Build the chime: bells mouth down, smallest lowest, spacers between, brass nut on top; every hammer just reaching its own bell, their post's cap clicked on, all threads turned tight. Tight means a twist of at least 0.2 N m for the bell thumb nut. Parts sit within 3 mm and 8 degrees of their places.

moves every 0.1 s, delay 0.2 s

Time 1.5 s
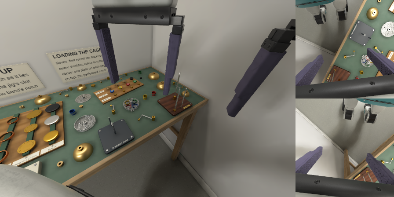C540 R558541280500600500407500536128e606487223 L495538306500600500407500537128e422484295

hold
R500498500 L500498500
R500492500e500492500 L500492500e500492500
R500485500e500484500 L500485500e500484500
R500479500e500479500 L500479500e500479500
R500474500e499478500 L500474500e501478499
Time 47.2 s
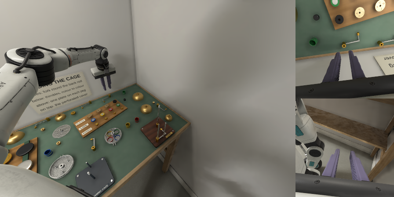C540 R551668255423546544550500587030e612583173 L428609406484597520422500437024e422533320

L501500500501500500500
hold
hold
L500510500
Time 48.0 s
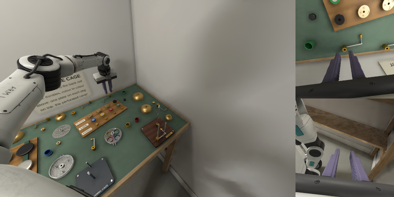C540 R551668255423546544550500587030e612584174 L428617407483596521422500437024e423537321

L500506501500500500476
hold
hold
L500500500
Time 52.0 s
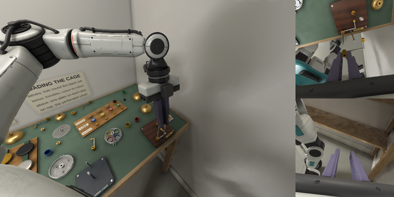C540 R551668255423546544550500587030e612583174 L515585311514596477584500554014e431518319

L497505504
L500508500
L501509500
L500506500
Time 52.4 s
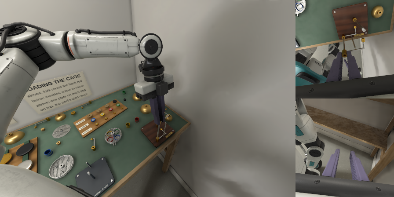C540 R551668255423546544550500587030e612583174 L512586315515596479581500558014e428520319

hold
hold
L500515500e501503501
L500531500500501500500e502510503
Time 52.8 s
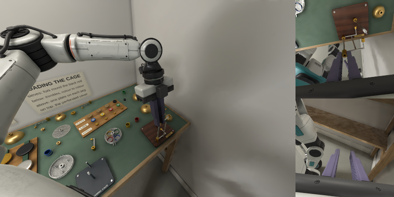C540 R551668255423546544550500587030e612583174 L512588315515596479581500558014e428521320

L500542501500502500500e504518505
L500543501500502500500e505520505
L500539501500502500500e505518504
L500532501e504515503
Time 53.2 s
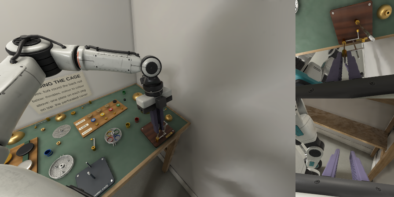C540 R551668255423546544550500587030e612584174 L512602315515596478583500556014e429525321

L500519501e500507501
L500508501501500499510e499502500
hold
L500500501500500500500
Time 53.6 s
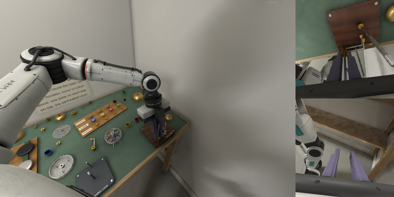C540 R551668256423546544549500587030e612584174 L512614315514596478583500555014e430531322

hold
hold
hold
L500497499
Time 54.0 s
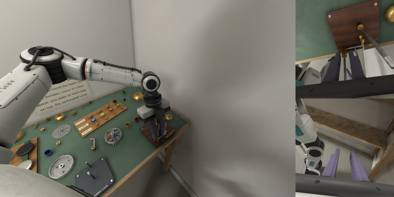C540 R551668255423546544550500587030e612584173 L512614315515596478583500555024e430531322

L500480500
L500460500
L500445500
L498439500e496472493
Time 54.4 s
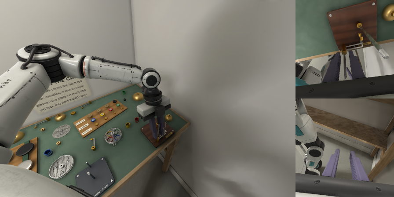C540 R551668255423546544550500587030e612584173 L512608315515596478583500555024e429530322

L486443503501500502500e488470490
L470453506503500503500
L453476510505500504500
L441498514507499505500
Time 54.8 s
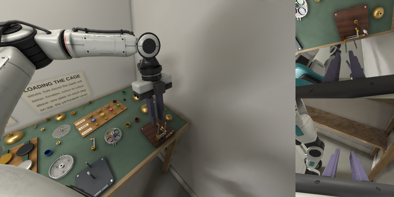C540 R551668255423546544550500587030e612584174 L508583316514597480583500555024e426519319

L435508515507499505500e452507481
L435510515507499505500e452509477
L435510514507499506500e455513475
L435511514507499506500e458516473
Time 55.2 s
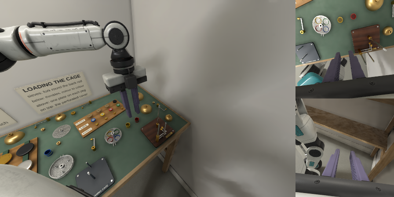C540 R551668255423546544550500587030e612584174 L483581322508599490583499556024e408518312

L435511515507499506500e461519471
R500500500 L435510515508499507500e464521469
L435510515508499507500e466523466
L435510515507499506500e470524464
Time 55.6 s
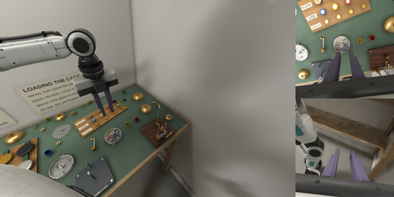C540 R551668255423546544550500587030e612584174 L454586328500600501582499558024e388525299

L435510515507499506500e474524463
L435509515507499506500
L434509515508499507500
L434509516508499507500
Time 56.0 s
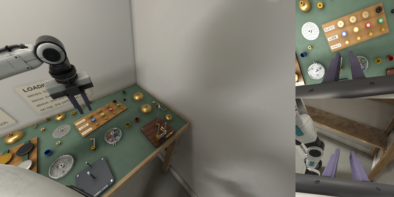C540 R551668255423546544550500587030e612584174 L426590335492599512581499559024e374536284

L435509516507499506500
L435509516507499506500
L434509515508499507500e495518471
L434508515508499507500e497516475
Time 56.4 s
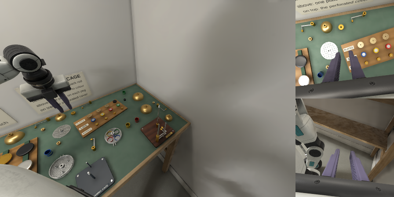C540 R551668255423546544550500587030e612584174 L398594341484596522580499560024e368546268

L434508516508499506500e498512478
L435510516508499506500e499510481
L442520514507499506500e499506483
L452531512506499506500e500505488
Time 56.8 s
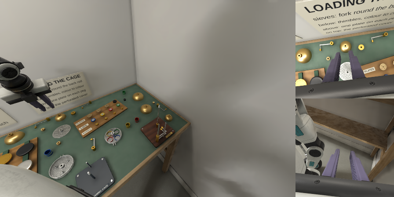C540 R551668256423546544550500587030e612584174 L369597347476592532579499561024e366552257

L471533507e500504492
L489527504e500502496
L497516502501500501500
hold
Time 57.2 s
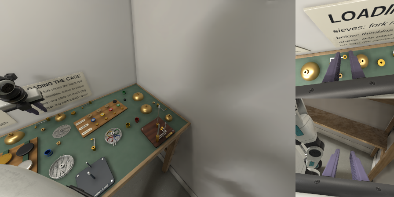C540 R551668255423546544550500587030e612583174 L353610351471588537578500562024e366555251

hold
hold
L500510500
L499520500
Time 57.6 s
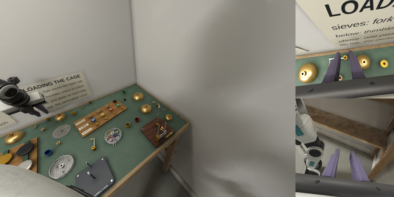C540 R551668255423546544550500587030e612584174 L352613351470588538578500562024e366555251

L499523500
L499521500
L500514500e501504500
L500506500500500500476e501505499
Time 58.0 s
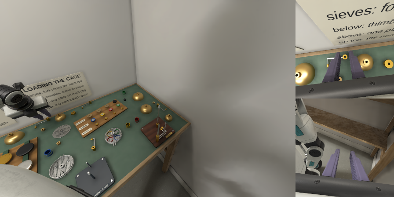C540 R551668255423546544550500587030e612584174 L352621351470588537578500562024e366554251

Le500501499
hold
L500500500
hold
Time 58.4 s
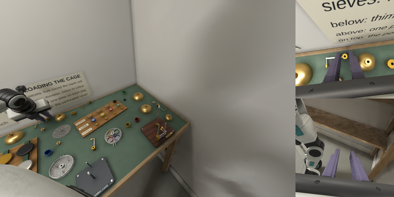C540 R551668256423546544549500587030e612584174 L352623351470588538578500562014e366555252

hold
L500497500
L500480500
L502461499500499500500
L510448497500494500500e500499503
L519446495500488500500e500495511
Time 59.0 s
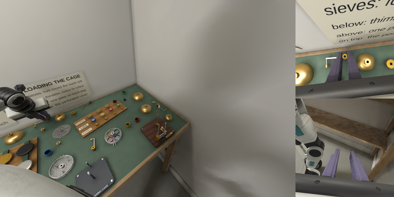C540 R551668255423546544550500587030e612584173 L352620351470588538578500562014e366555251

L535457493500478500500e501488526
L550472488499469500500e503481539
L558484486499463500500e508474551
L561492484499461500500
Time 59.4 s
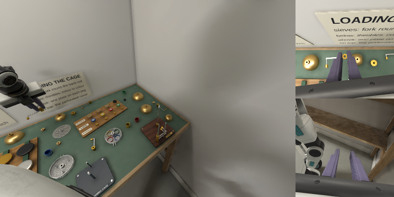C540 R551668256423546544550500587030e612584174 L361599349464588532565499576014e366552256

L562495484500461500500
L563496483500461500500
L565496483499461500500
L566495484499461499500e538474549
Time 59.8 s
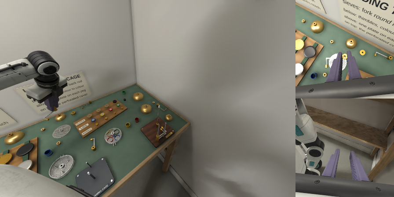C540 R551668255423546544550500587030e612584174 L386594342452588508515499599014e372540279

L566495484500461499500e538478541
L567495484500461499500e539476534
L568496484500461499500e538480529
L568495485500460500500e534487523
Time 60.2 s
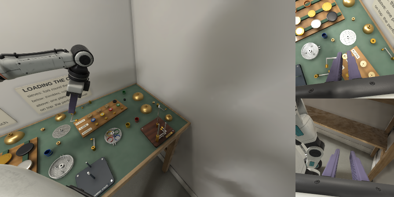C540 R551668255423546544550500587030e612583173 L414591335456588481459499591014e387529300

L569495485500460500500e530493519
L570495486500461499500e526495515
L570495487500461499500e522496511
L570495488500460499500e518496508
